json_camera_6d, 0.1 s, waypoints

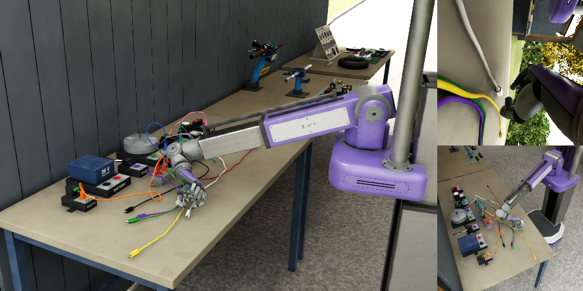R -104 212 1578, -29 82 -50, 91 9 -39, 6, tips 17 30 104, 18 65 105, 6 36 86, -9 32 78, -18 32 70. Base. Camera 805, 1 -93 -37
{"arm": {"position": [-0.104, 0.212, 1.578], "rotation": [0.277, 0.569, 0.774, 0.915, 0.090, -0.394], "gripper": 0.006, "thumb": [0.017, 0.030, 0.104], "index": [0.018, 0.065, 0.105], "middle": [0.006, 0.036, 0.086], "ring": [-0.009, 0.032, 0.078], "little": [-0.018, 0.032, 0.070]}, "base": [0.000, 0.000, 0.000]}

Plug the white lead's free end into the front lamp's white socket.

{"arm": {"position": [-0.104, 0.224, 1.582], "rotation": [0.258, 0.563, 0.785, 0.929, 0.078, -0.362], "gripper": 0.000, "thumb": [0.018, 0.034, 0.102], "index": [0.019, 0.061, 0.103], "middle": [0.006, 0.036, 0.085], "ring": [-0.009, 0.031, 0.076], "little": [-0.017, 0.032, 0.069]}, "base": [0.000, -0.001, 0.000]}
